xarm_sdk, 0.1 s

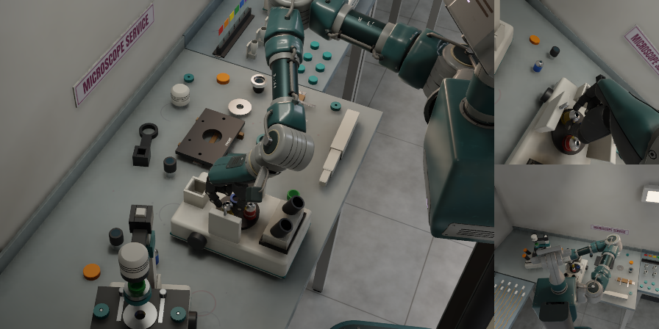R 455 -24 104, -2 -1 -100, 95 -30 -1, 12, tips 17 28 124, 15 65 125, 7 45 69, -10 42 62, -22 40 56. Base. Camera 385 862 1186, 3 -68 -73, -99 -9 5
arm.set_servo_cartesian([455.2, -24.2, 103.9, -179.3, 1.0, 72.4])
arm.set_gripper_position(104)
arm.move_thumb(16.6, 28.0, 123.7)
arm.move_index(15.2, 65.0, 124.7)
arm.move_middle(6.7, 44.5, 69.2)
arm.move_ring(-9.9, 42.0, 61.6)
arm.move_little(-21.9, 40.3, 56.3)
base.move(0.0, 0.0, 0.0)

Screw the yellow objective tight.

arm.set_servo_cartesian([455.3, -24.5, 103.8, -179.3, 1.1, 72.3])
arm.set_gripper_position(112)
arm.move_thumb(8.0, 28.1, 123.7)
arm.move_index(23.2, 64.9, 124.7)
arm.move_middle(6.7, 44.5, 68.4)
arm.move_little(-20.9, 40.5, 55.6)
base.move(-0.1, -0.1, 0.0)
